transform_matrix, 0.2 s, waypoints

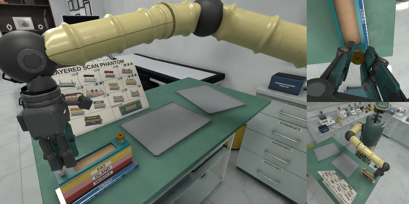R 736 264 152, 0 0 -100, -74 67 0, 22. Camera 404 385 431, 48 -75 -44, -85 -53 -2
matrix: -0.674 -0.739 0.002 0.736 -0.739 0.674 0.004 0.264 -0.005 0.002 -1.000 0.152; gripper: 0.022

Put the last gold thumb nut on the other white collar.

matrix: -0.674 -0.739 0.003 0.739 -0.739 0.674 0.004 0.267 -0.005 0.000 -1.000 0.149; gripper: 0.000
